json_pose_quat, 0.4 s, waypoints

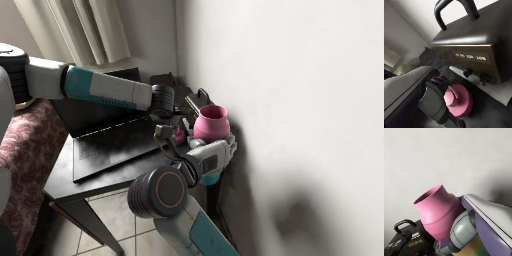R 451 144 883, 81 46 -38, 50 -87 0, 81, tips 15 4 123, 21 103 117, 4 97 123, -13 99 119, -28 102 98. L 555 335 756, 0 0 -100, -89 -46 0, 93, tips 15 9 122, 21 -102 119, 4 -105 123, -12 -104 120, -28 -101 99. Camera 160 41 1170, 68 36 -64, 47 -88 0
{"right": {"position": [0.451, 0.144, 0.883], "rotation": [0.142, -0.801, -0.214, -0.540], "gripper": 0.081, "thumb": [0.015, 0.004, 0.123], "index": [0.021, 0.103, 0.117], "middle": [0.004, 0.097, 0.123], "ring": [-0.013, 0.099, 0.119], "little": [-0.028, 0.102, 0.098]}, "left": {"position": [0.555, 0.335, 0.756], "rotation": [0.002, 0.855, -0.519, -0.001], "gripper": 0.093, "thumb": [0.015, 0.009, 0.122], "index": [0.021, -0.102, 0.119], "middle": [0.004, -0.105, 0.123], "ring": [-0.012, -0.104, 0.120], "little": [-0.028, -0.101, 0.099]}}

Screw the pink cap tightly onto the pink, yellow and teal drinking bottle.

{"right": {"position": [0.452, 0.142, 0.883], "rotation": [0.142, -0.802, -0.213, -0.540], "gripper": 0.065, "thumb": [0.016, 0.044, 0.115], "index": [0.022, 0.095, 0.119], "middle": [0.004, 0.079, 0.122], "ring": [-0.013, 0.094, 0.120]}, "left": {"position": [0.558, 0.332, 0.721], "rotation": [-0.001, 0.854, -0.520, 0.001], "gripper": 0.086, "thumb": [0.015, 0.003, 0.123], "index": [0.021, -0.101, 0.120], "middle": [0.004, -0.102, 0.123], "ring": [-0.013, -0.103, 0.120]}}
